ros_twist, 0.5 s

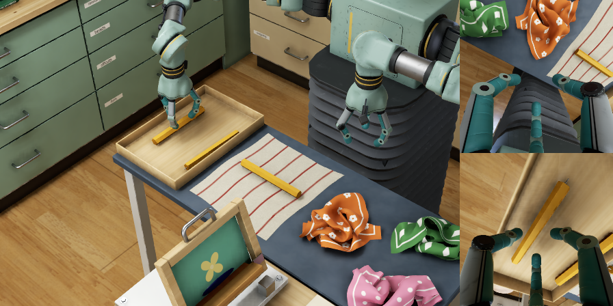R 462 -380 51, 0 0 -100, -1 100 0, 53, tips 0 -34 147, 30 17 147, -30 17 147. L 353 151 200, 0 1 -100, 86 -50 -1, 60, tips 0 38 147, 33 -19 147, -32 -19 147. Base. Camera 1497 855 1324, -53 -53 -66, -68 73 -5

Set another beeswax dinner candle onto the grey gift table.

right_twist: {linear: {x: -0.001, y: 0.001, z: -0.043}, angular: {x: 0.00, y: 0.00, z: -0.02}}
right_gripper: {position: 0.053}
right_thumb: {thumb_x: 0.000, thumb_y: 0.000, thumb_z: 0.000}
right_index: {index_x: 0.000, index_y: 0.000, index_z: 0.000}
right_middle: {middle_x: 0.000, middle_y: 0.000, middle_z: 0.000}
left_twist: {linear: {x: 0.000, y: 0.000, z: 0.000}, angular: {x: 0.00, y: 0.00, z: 0.00}}
left_gripper: {position: 0.060}
left_thumb: {thumb_x: 0.000, thumb_y: 0.000, thumb_z: 0.000}
left_index: {index_x: 0.000, index_y: 0.000, index_z: 0.000}
left_middle: {middle_x: 0.000, middle_y: 0.000, middle_z: 0.000}
cmd_vel: {linear: {x: 0.000, y: 0.000}, angular: {z: 0.000}}
